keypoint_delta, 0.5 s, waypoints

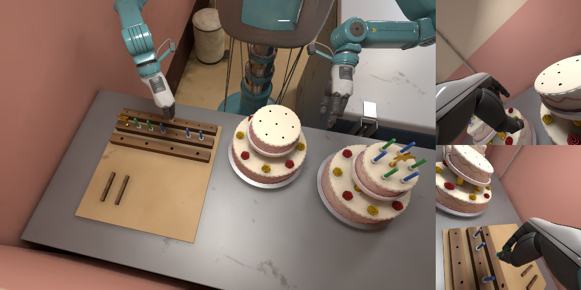R -151 664 450, 0 100 0, 39 0 -92, 0, tips 15 36 125, 16 55 126, 6 44 68. L 299 607 399, -13 88 -45, 6 46 88, 38, tips 15 -11 124, 15 -83 126, 6 -44 74. Base. Camera 842, 0 89 45, 100 0 0

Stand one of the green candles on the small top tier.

R561403488498499503505499496t500507498i501494498m500500498 L500500500500502504500498496t500500500i500500500m500500499 B500500500
